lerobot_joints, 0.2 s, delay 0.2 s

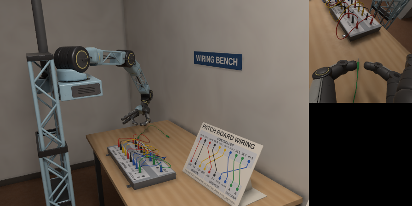R joints -39 90 4 50 -8 88 -103, 544 399 102, -51 -53 -68, -80 58 15, 16, tips 0 -21 158, 30 125 157, 0 19 160, -30 124 157. Torso joints 817. Base. Camera -149 -1488 765, 39 89 -24, 91 -41 -5
{"j1.pos": -39.3, "j2.pos": 90.2, "j3.pos": 4.0, "j4.pos": 49.6, "j5.pos": -7.7, "j6.pos": 87.6, "j7.pos": -102.7, "grip.pos": 10, "thumb_x.pos": 0.0, "thumb_y.pos": -20.7, "thumb_z.pos": 157.7, "index_x.pos": 30.3, "index_y.pos": 124.7, "index_z.pos": 156.8, "middle_x.pos": 0.0, "middle_y.pos": 18.5, "middle_z.pos": 160.2, "ring_x.pos": -30.3, "ring_y.pos": 124.3, "ring_z.pos": 156.7, "t1.pos": 817.0, "forward.pos": 0.0, "left.pos": 0.0, "turn_left.pos": 0.0}

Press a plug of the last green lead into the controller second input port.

{"j1.pos": -39.2, "j2.pos": 90.7, "j3.pos": 4.2, "j4.pos": 49.0, "j5.pos": -7.9, "j6.pos": 87.7, "j7.pos": -102.7, "grip.pos": 10, "thumb_x.pos": 0.0, "thumb_y.pos": -21.2, "thumb_z.pos": 158.2, "index_x.pos": 30.3, "index_y.pos": 124.2, "index_z.pos": 157.2, "middle_x.pos": 0.0, "middle_y.pos": 19.2, "middle_z.pos": 160.7, "ring_x.pos": -30.3, "ring_y.pos": 124.3, "ring_z.pos": 156.7, "t1.pos": 780.1, "forward.pos": 0.1, "left.pos": 0.0, "turn_left.pos": 0.0}
